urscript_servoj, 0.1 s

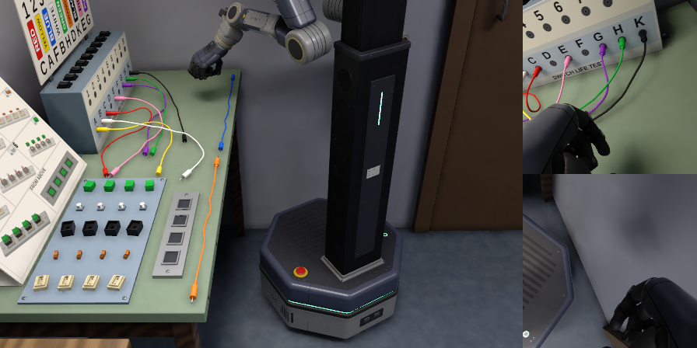R joints 73 -40 3 93 11 -52 -83, 72 -241 694, -50 0 -86, 86 0 -50, 9, tips 18 30 107, 18 65 108, 6 43 74, -10 40 66, -21 39 60. L joints 25 -26 -18 109 -43 -65 87, 319 296 842, 22 -4 -98, -17 -99 1, 10, tips 17 -29 107, 17 -65 108, 6 -43 74, -10 -40 66, -21 -39 60. Torso joints 691. Base. Camera -1093 826 1531, 73 -37 -58, -47 -88 -4
servoj([1.2822, -0.6943, 0.0584, 1.6198, 0.1955, -0.9076, -1.4463]) # right
rq_move(231) # right
set_thumb([0.018, 0.030, 0.107]) # right
set_index([0.018, 0.065, 0.108]) # right
set_middle([0.006, 0.043, 0.074]) # right
set_ring([-0.010, 0.040, 0.066]) # right
set_little([-0.021, 0.039, 0.060]) # right
servoj([0.4356, -0.4529, -0.3212, 1.9087, -0.7459, -1.1425, 1.5119]) # left
rq_move(228) # left
set_thumb([0.017, -0.029, 0.107]) # left
set_index([0.017, -0.065, 0.108]) # left
set_middle([0.006, -0.043, 0.074]) # left
set_ring([-0.010, -0.040, 0.066]) # left
set_little([-0.021, -0.039, 0.060]) # left
set_torso([0.691])
set_base([0.000, 0.000, 0.0000])

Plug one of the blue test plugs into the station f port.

rq_move(230) # right
set_thumb([0.017, 0.029, 0.106]) # right
set_little([-0.021, 0.039, 0.059]) # right
servoj([0.3629, -0.4415, -0.3906, 1.8727, -0.7592, -1.0953, 1.4720]) # left
set_thumb([0.018, -0.029, 0.107]) # left
set_index([0.018, -0.065, 0.108]) # left
set_middle([0.006, -0.044, 0.074]) # left
